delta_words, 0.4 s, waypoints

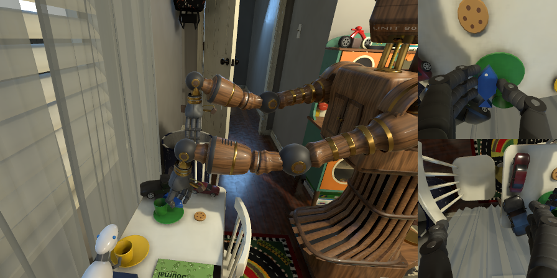R -51 393 903, 0 100 0, -4 0 -100, 126, tips 0 -75 145, 23 74 147, 0 74 147, -23 74 147. L -97 560 652, -16 98 11, -53 1 -85, 28, tips 0 24 145, 23 -20 146, 0 -22 147, -23 -22 147. Camera 1104, 2 42 91, 100 -4 0

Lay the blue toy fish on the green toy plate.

R right 0 L right 1 down 24 away 1 tipaway 0 close 15t500496499i500500500m500505499r500504499
